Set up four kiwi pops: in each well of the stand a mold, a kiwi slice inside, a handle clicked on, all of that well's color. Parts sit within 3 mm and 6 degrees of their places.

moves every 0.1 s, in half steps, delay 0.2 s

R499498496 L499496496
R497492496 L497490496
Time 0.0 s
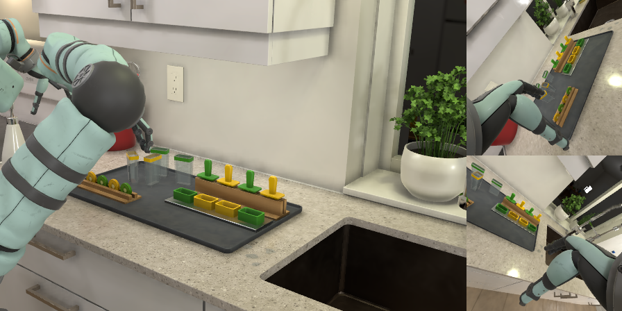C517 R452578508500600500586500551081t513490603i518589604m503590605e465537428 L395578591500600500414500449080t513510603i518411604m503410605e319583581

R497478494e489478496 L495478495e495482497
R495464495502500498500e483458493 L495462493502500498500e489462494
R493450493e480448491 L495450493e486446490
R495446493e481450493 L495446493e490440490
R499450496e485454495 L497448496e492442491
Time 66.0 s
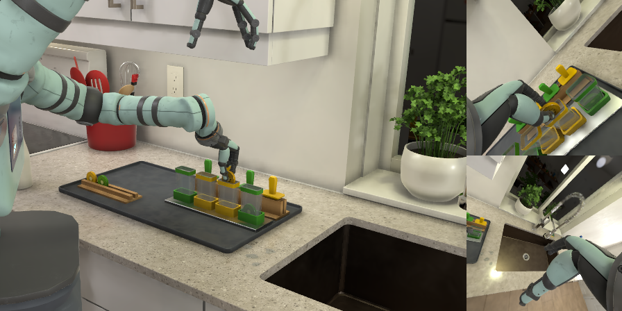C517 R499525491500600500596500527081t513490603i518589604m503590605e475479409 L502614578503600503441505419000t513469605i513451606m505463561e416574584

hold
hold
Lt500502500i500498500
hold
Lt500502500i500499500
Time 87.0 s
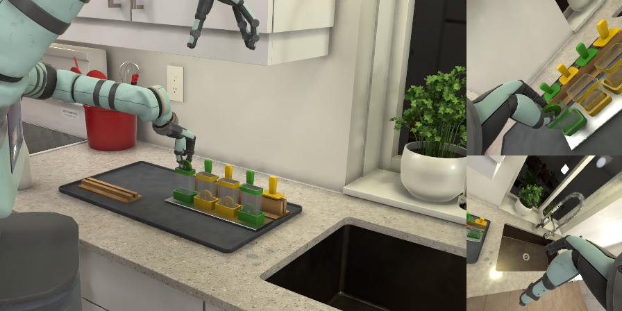C517 R499525491500600500596500527081t513490603i518589604m503590605e475479409 L474614599502600503442504419001t513472604i514453605m505463561e386561593

hold
Lt500502500i500499500
hold
Lt500502500
Lt500502500
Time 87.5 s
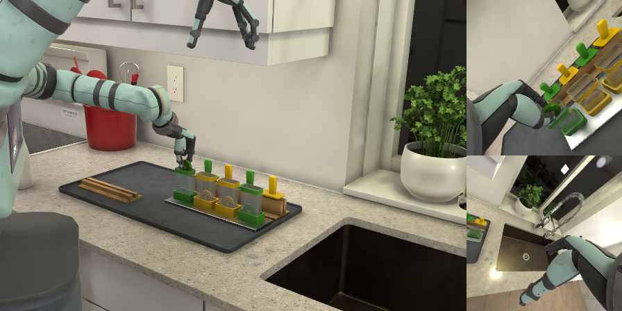C517 R499525491500600500596500527081t513490603i518589604m503590605e475479409 L474614599502600504442504419002t513472604i514452605m505463561e386561593

hold
hold
hold
hold
hold
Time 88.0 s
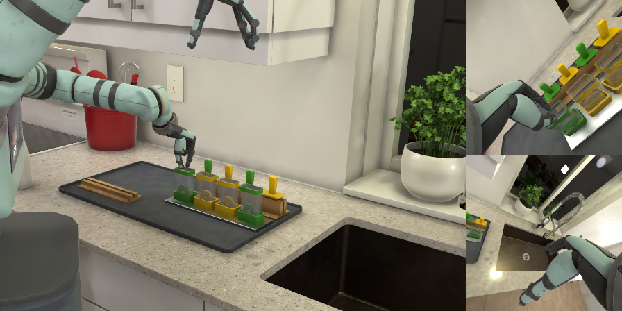C517 R499525491500600500596500527081t513490603i518589604m503590605e475479409 L474614599502600504442504419004t513474604i514452605m505463561e386561593

Lt500503501i499496500
Lt500510501i499488500m500500501
Lt500515500i499487500
Lt500514500
Lt500504500
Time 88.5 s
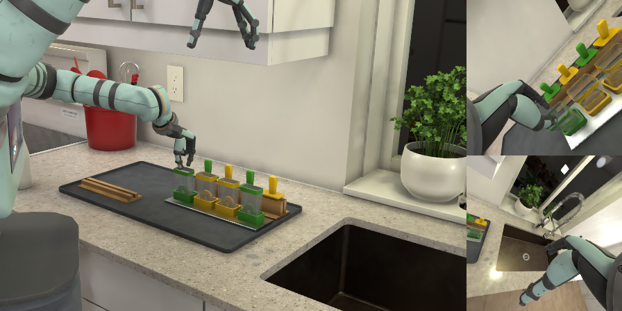C517 R499525491500600500596500527081t513490603i518589604m503590605e475479409 L474614599502600504442504419013t513480605i513445605m505463561e386561593

Lt500497500i500498500
Lt500495500
L499494496
L500490498
L500478502
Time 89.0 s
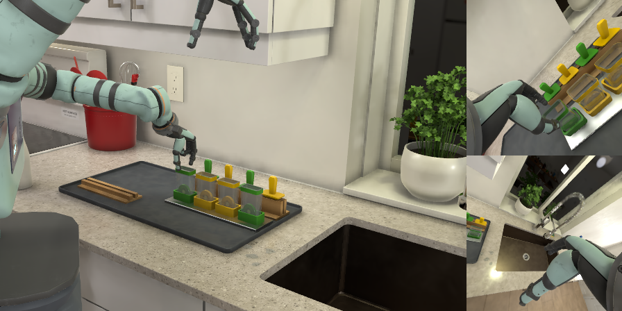C517 R499525491500600500596500527081t513490603i518589604m503590605e475479409 L474614599502600504442504419021t513484605i513438605m505463562e386561593

L504468511
L513468536498500500500
L522476555496500503500
L525488563496502503500
L525498561498502502500
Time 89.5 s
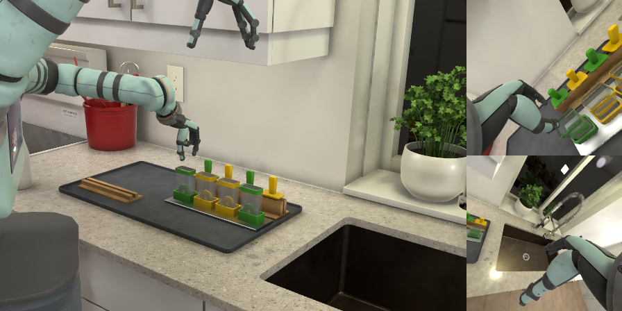C517 R499525491500600500596500527081t513490603i518589604m503590605e475479409 L477608607501600502442502419021t513484605i513438605m505463562e388558594

L519498547
L511494530500500500500
L505494515
L501494504
hold
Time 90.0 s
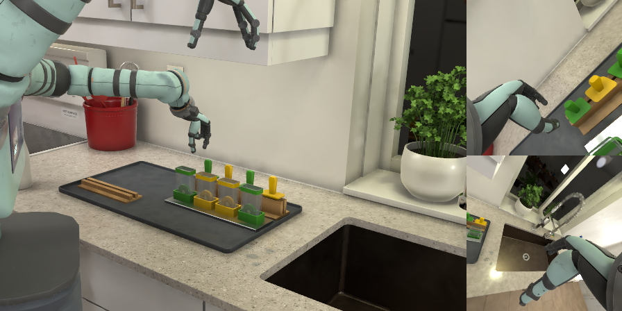C517 R499525491500600500596500527081t513490603i518589604m503590605e475479408 L482608619500600500441500419021t513484605i513438605m505463562e393560593

hold
hold
hold
Lt500503501i500495501m500500505
Lt499512501i501486501m499497519
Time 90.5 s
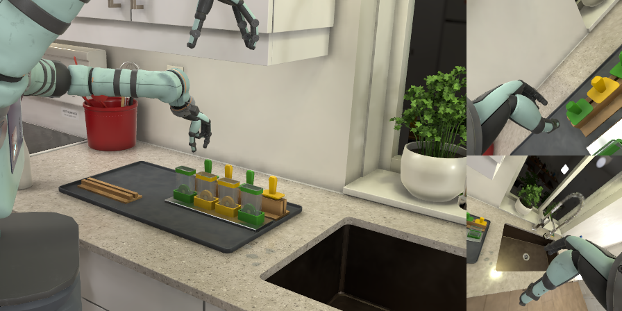C517 R499525491500600500596500527081t513490603i518589604m503590605e475479409 L482608619500600500441500419021t513484605i513438605m505463562e393560593

Lt500520500i502481500m498479537
Lt500522498i505479498m498452536
Lt500516498m499451522
hold
hold
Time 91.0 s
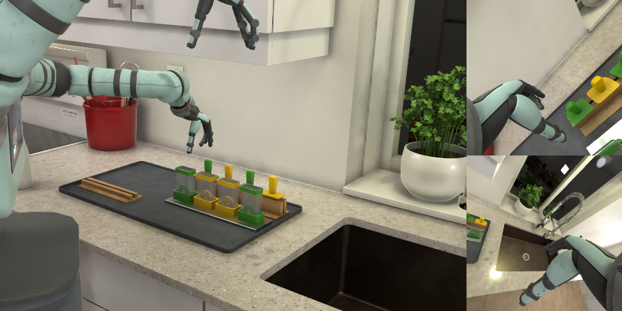C517 R499525491500600500596500527081t513490603i518589604m503590605e475479409 L482608619500600500441500419077t513507604i517413605m503423606e393560593

hold
L497496492497500496500t500497501i500506501m500503500
L494496489492500491500t500491501i500511501m500509500
L489496486489500486500t500486501i500514501m500511500
L486498480486500480500t500487500i500512500m500511500
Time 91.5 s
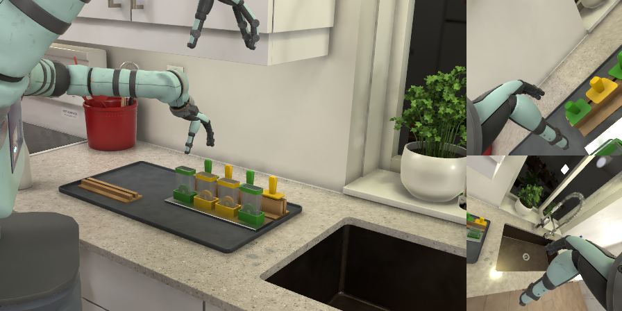C517 R499525491500600500596500527081t513490603i518589604m503590605e475479409 L481608618502600499441500419080t513509604i518415605m503413606e392560593

L485500474484500476500t500490500i500509500m500511500
L483500473481500473500t500496500i500504500m500505500
L483500471479500471500t500496500i500503500m500505500
L485502470479500471500t500498500i500501500m500500499
L485502470479500471500
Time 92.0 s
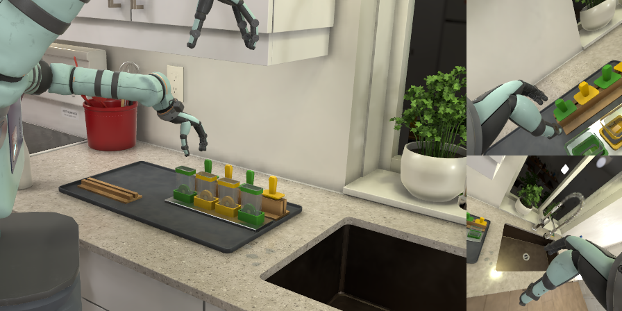C517 R499525491500600500596500527081t513490603i518589604m503590605e475479409 L479608612523596483441500419051t513493605i518430606m503428606e382559593

L485502470479500471500m500501500
L485502470479500471500i500501500
L485502472479502471500t500499500
L486500476481500475500
L488500478486500480500t500499500
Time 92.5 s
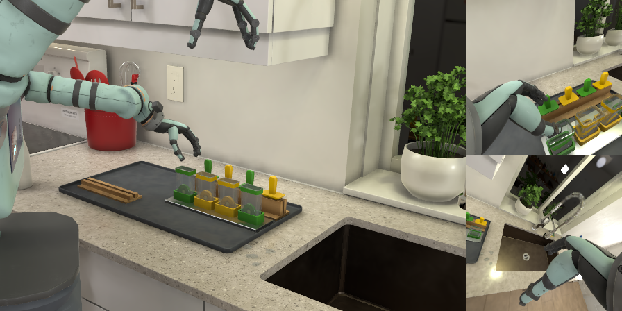C517 R499525491500600500596500527081t513490603i518589604m503590605e475480409 L475609603550578463441500419048t513491605i517432606m503430605e367564589

L491500481489500484500m500501500
L494500487492500489500
hold
L499498496500500498500
L499496496
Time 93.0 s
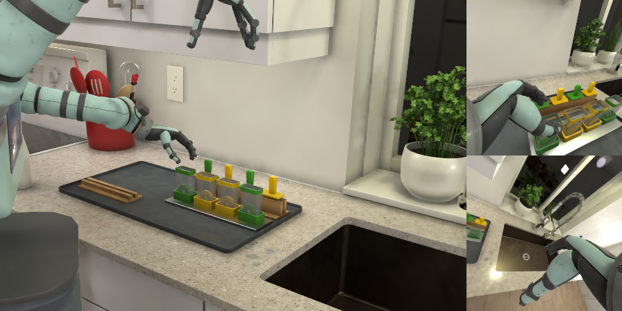C517 R499525491500600500596500527081t513490603i518589604m503590605e475480409 L473610599560568457441500419046t513490605i517432606m503431605e362567586

hold
hold
L500508498t500498500i500503500m500503500
L500520498t500495500i500505500m500505500
L500528498i500505500m500505500
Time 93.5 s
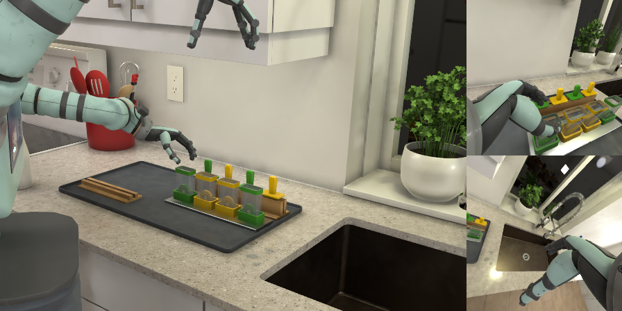C517 R499525491500600500596500527081t513490603i518589604m503590605e475480409 L474610599560567457441500419046t513490605i517432606m503431605e362568585

L498534498t500496500i500506500m500505500
L498530498t500496500i500506500m500505500
L500524498t500496500i500506500m500505500
L499514496t500496500i500506500m500505500
L497506496500500500500t500495500i500506500m500505500
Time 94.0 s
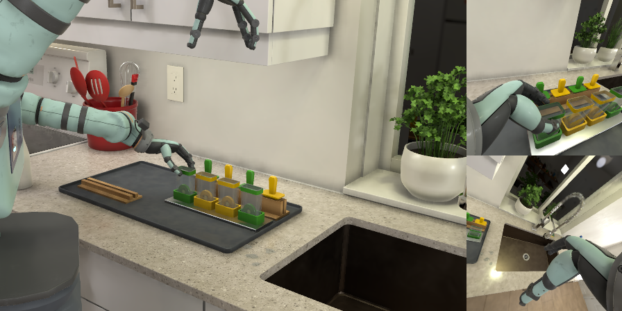C517 R499525491500600500596500527081t513490603i518589604m503590605e475480409 L474619599560567456441500419030t513484605i517442606m503440605e364574584

Lt500495500i500506500m500505500
Lt500499500i500501500m500505500
Lm500505500
Lt500496499i500505499m500501499
Lt500490498i500508498m500501499
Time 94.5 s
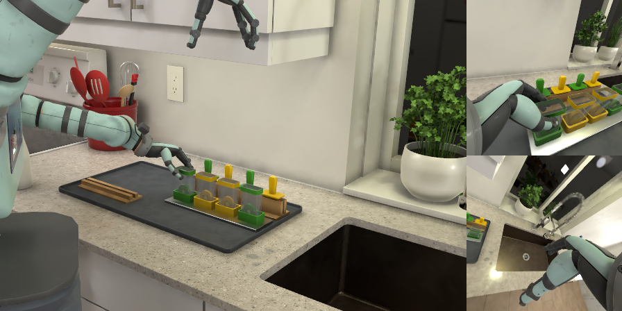C517 R499525491500600500596500527081t513490603i518589604m503590605e475479409 L474621599560567456441500419023t513482605i518445606m503446606e364574584

Lt501485496i500510497m500502498
Lt501484497i500510497m500504499
L500494498t501485497
L500490498t501486497i499510497m500504499
L499482496
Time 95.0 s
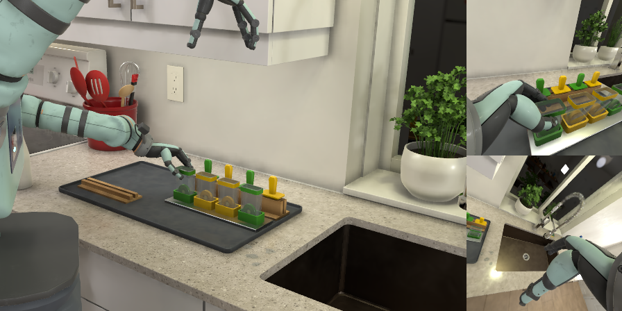C517 R499525491500600500596500527081t513490603i518589604m503590605e475480409 L474621599560567456441500419021t513480605i518447606m503446605e364574584

L497476496
L497470496
L498466498
L494472501503500504500
L491476504506500509500
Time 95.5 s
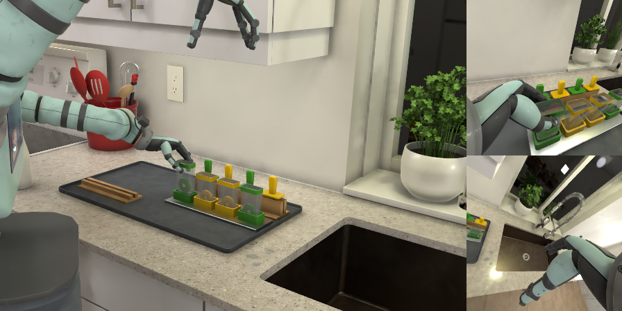C517 R499525491500600500596500527081t513490603i518589604m503590605e475480409 L474615599560567456441500419021t513480605i518447606m503446605e363572584

L485484507511500514500
L480490512513500518500
L476492512516500524500
L474492515521502527500
L478494514521502527500
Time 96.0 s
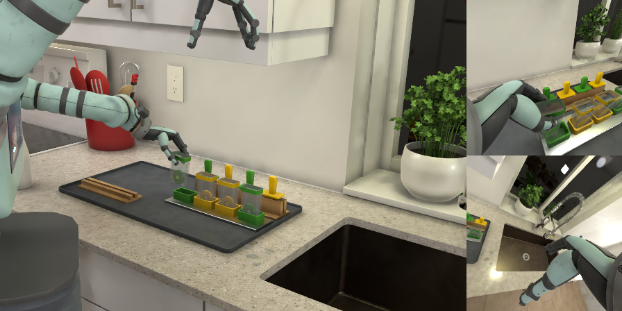C517 R499525491500600500596500527081t513490603i518589604m503590605e475480409 L469612603549580464441500419021t513480605i518447606m503446605e362563587

L480496512521500529500
L479498510521500529500
L481500509521500529500
L483504509521500529500
L485508507519500529500
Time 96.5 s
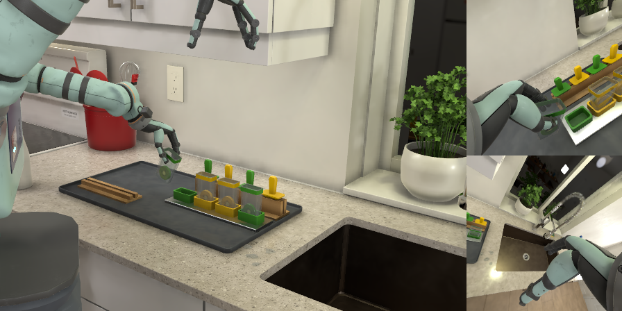C517 R499525491500600500596500527081t513490603i518589604m503590605e475480409 L463613607527594480441500419021t513480605i518447606m503446605e364555590

L487512506519500529500
L489514506521500527500
L491516504521500527500
L492516501521500529500
L492520501521500529500
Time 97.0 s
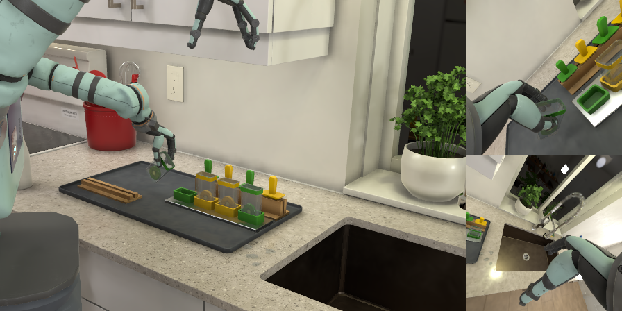C517 R499525491500600500596500527081t513490603i518589604m503590605e475479409 L459617610501600500441500419021t513480605i518447606m503446605e371552592

L494524501521500529500
L496526499521500529500
L496528499521500527500
L499530496521500527500
L503530493519500527500
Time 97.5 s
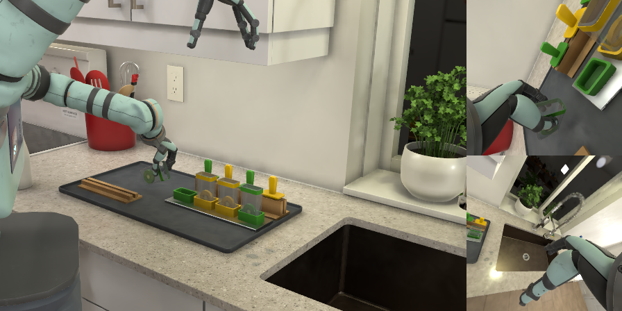C517 R499525491500600500596500527081t513490603i518589604m503590605e475479409 L456624612473594519441500419021t513480605i518447606m503446605e381562592

L505526493519500525500
L505522493516500520500
L503514493511500514500
L501508494508500511500
L501504496505500507500
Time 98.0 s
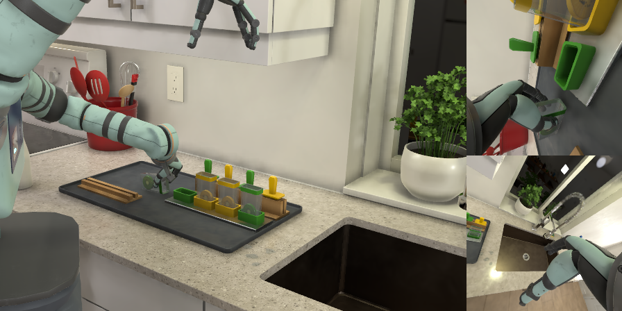C517 R499525491500600500596500527081t513490603i518589604m503590605e475479409 L457632611452581535441500419021t513480605i518447606m503446605e393576588

L499500496505500505500
L499498496505500503500
L500498498503500504500
L500498498503500504500
L499498496503500504500
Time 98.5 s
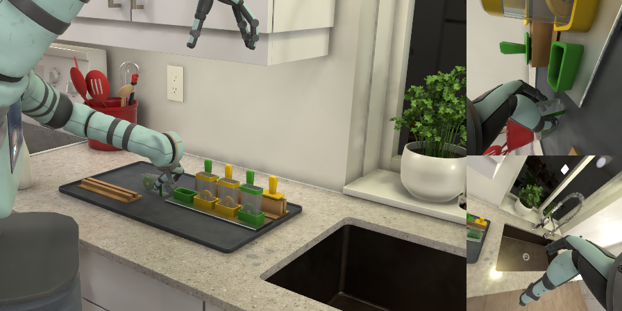C517 R499525491500600500596500527081t513490603i518589604m503590605e475479409 L457633611448576538441500419021t513480605i518447606m503446605e395578587

L499498496503500504500
hold
L499498496503500504500
L501498496
L501496496503500504500
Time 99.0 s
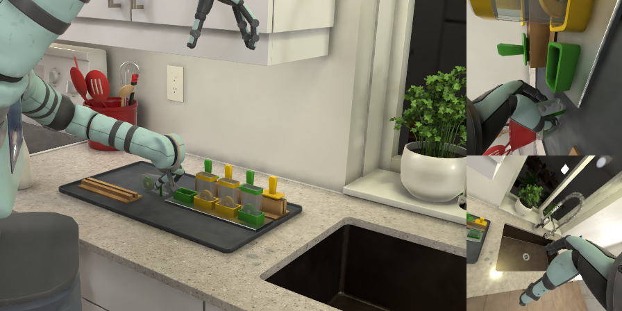C517 R499525491500600500596500527081t513490603i518589604m503590605e475479409 L457633611446574540441500419021t513480605i518447606m503446605e396579586

L499496496503500506500
L500496498503500506500
L502496498505500505500
L501496496505500505500
L499496496505500505500
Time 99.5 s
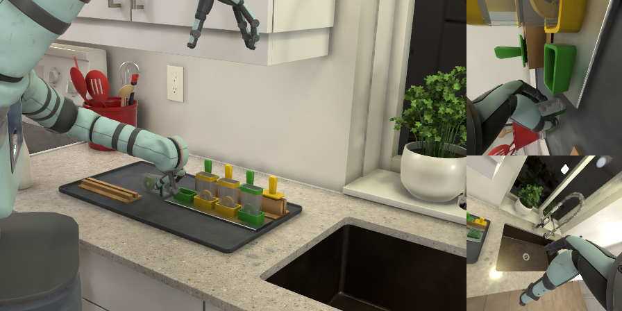C517 R499525491500600500596500527081t513490603i518589604m503590605e475479409 L458633611442570542441500419021t513480605i518447606m503446605e398580586

hold
L499498496500500502500
hold
hold
hold
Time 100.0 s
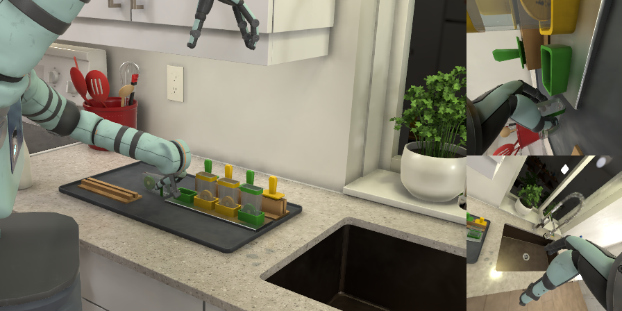C517 R499525491500600500596500527081t513490603i518589604m503590605e475479409 L458633611440567543441500419021t513480605i518447606m503446605e400582585

L498496498503500504500
L496496501505500505500
L494496501505500505500
L494496501505500505500
L494496501505500507500
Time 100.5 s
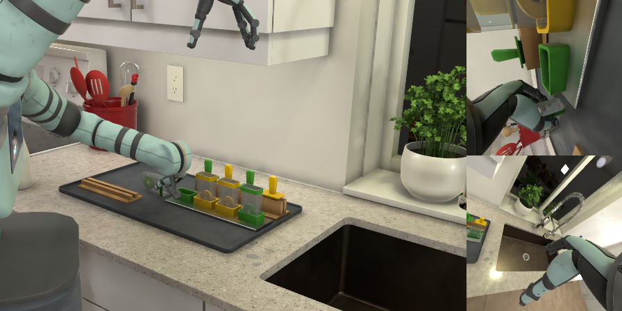C517 R499525491500600500596500527081t513490603i518589604m503590605e475479409 L458633611438565545441500419021t513480605i518447606m503446606e400582584

L498496498505500507500
L499498496505500505500
L501498496505500505500
L501496496505500507500
L499496496505500507500
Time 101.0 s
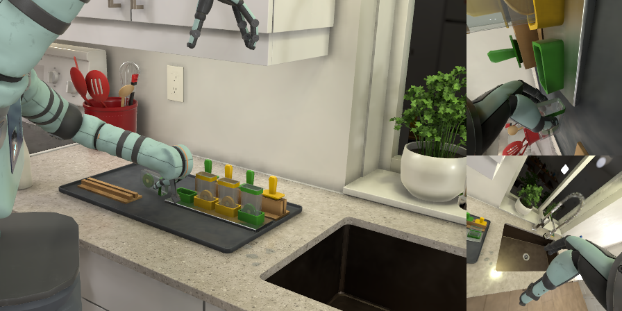C517 R499525491500600500596500527081t513490603i518589604m503590605e475479409 L457633611435559548441500419021t513480605i518447606m503446606e401584583

L499498496503500506500
L501498496503500506500
hold
hold
hold
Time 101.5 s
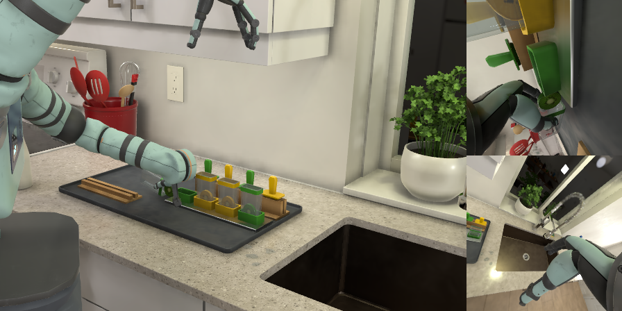C517 R499525491500600500596500527081t513490603i518589604m503590605e475479409 L457633611431553550441500419021t513480605i518447606m503446606e404586582

L496496501
L492496503
L489496506500500498500
L483494507497500494500
L479492510494500491500
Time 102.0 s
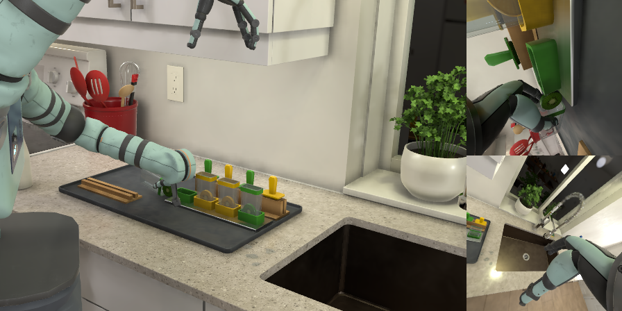C517 R499525491500600500596500527081t513490603i518589604m503590605e475479409 L457633612432553550441500419021t513480605i518447606m503446606e403585582

L478488512492500487500e473468521
L480476512486500480500
L482464511481500475500
L485462507479500473500t502486497m501505498
L489462504479500471500
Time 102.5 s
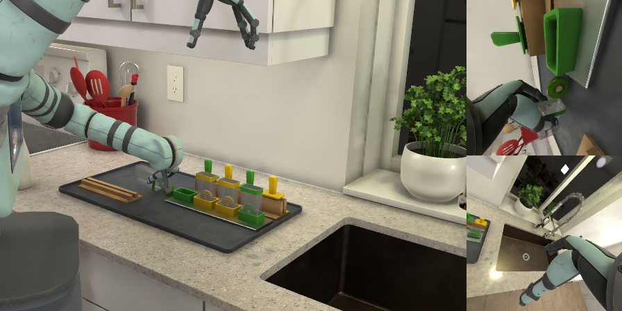C517 R499525491500600500596500527081t513490603i518589604m503590605e475479409 L451629615442569543441500419021t513480605i518447606m503446606e393575589

L492462503479500471500
L494464503479500473500
L494466501479498473500
L494466501481498471500
L496466501481500471500
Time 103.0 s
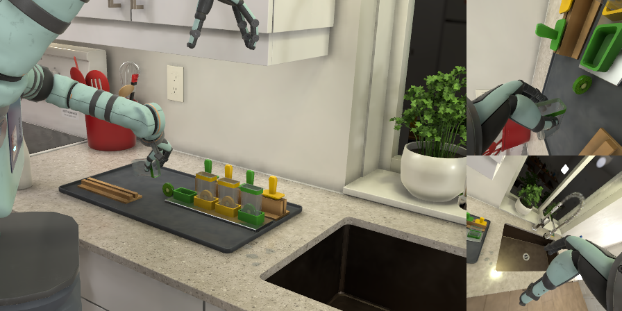C517 R499525491500600500596500527081t513490603i518589604m503590605e475479409 L450621616461588528441499419021t514480605i518447606m504446605e383562592

L498468498479500473500
L499472496479500473500
L501474496481500471500
L503476493481500471500
L506478491479500471500e484452493
